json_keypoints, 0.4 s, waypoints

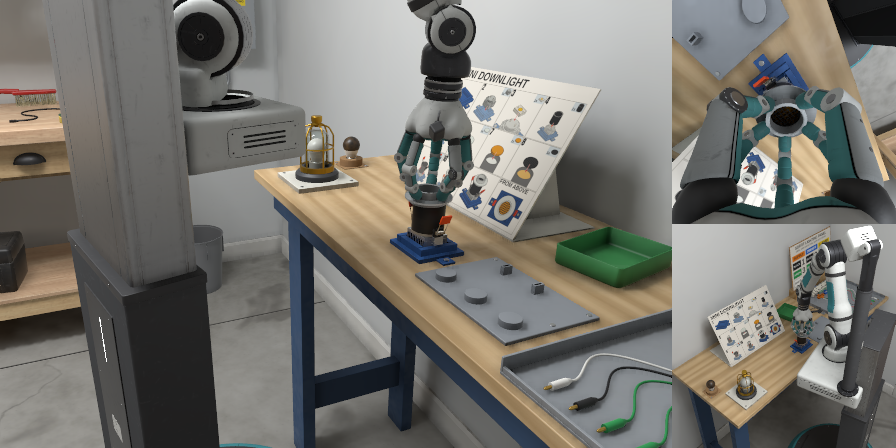R 344 -210 114, -1 5 -100, 21 98 5, 43, tips 0 -31 146, 34 -10 147, 19 25 146, -14 22 146, -24 -8 145. Base. Camera -349 -864 405, 56 75 -36, 80 -60 0
{"arm": {"points": [345.0, -216.6, 234.3, 336.8, -240.7, 112.9, 350.3, -179.5, 116.1], "thumb": [0.0, -31.1, 145.9], "index": [33.7, -10.4, 146.8], "middle": [18.8, 25.0, 146.0], "ring": [-14.1, 21.6, 146.0], "little": [-24.3, -8.0, 145.3]}, "base": [0.0, 0.0, 0.000]}

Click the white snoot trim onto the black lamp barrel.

{"arm": {"points": [344.6, -217.0, 230.2, 336.3, -231.6, 109.0, 346.4, -185.3, 112.1], "thumb": [0.0, -21.3, 142.1], "index": [17.0, -6.4, 140.3], "middle": [9.7, 13.5, 139.9], "ring": [-6.3, 8.2, 139.3], "little": [-11.6, -3.7, 139.7]}, "base": [0.1, 0.0, 0.000]}
